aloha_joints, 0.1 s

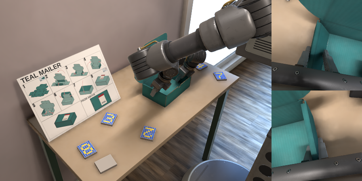R joints 49 15 -97 84 -45 -58 139, 472 -81 18, 42 -1 -91, -2 -100 0, 9. L joints 54 23 -98 93 -50 -52 143, 478 131 51, 38 -3 -93, -1 -100 3, 35. Torso joints 925. Camera -104 973 875, 50 -60 -62, -76 -65 0
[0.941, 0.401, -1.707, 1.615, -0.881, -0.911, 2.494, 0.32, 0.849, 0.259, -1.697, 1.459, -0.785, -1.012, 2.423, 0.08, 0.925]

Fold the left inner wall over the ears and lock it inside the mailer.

[0.924, 0.390, -1.746, 1.576, -0.785, -0.950, 2.435, 0.29, 0.850, 0.254, -1.742, 1.452, -0.717, -1.028, 2.397, 0.00, 0.924]
